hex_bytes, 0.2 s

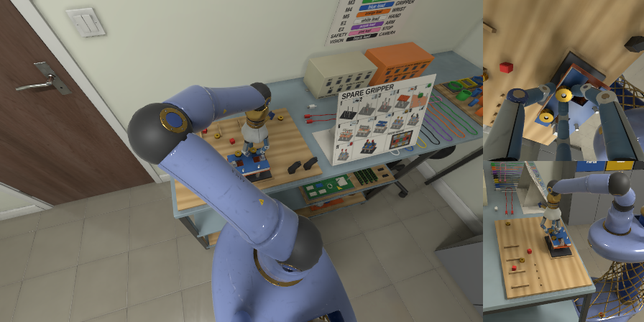R 45 621 452, 0 100 0, 31 0 -95, 26, tips 0 -22 147, 16 14 147, -17 10 145. Base. Head -15 57. Camera 728, 0 84 54, 100 0 0

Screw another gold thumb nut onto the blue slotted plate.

7FF7FE7C2800800800D21800800800800800800800800800800800800800800
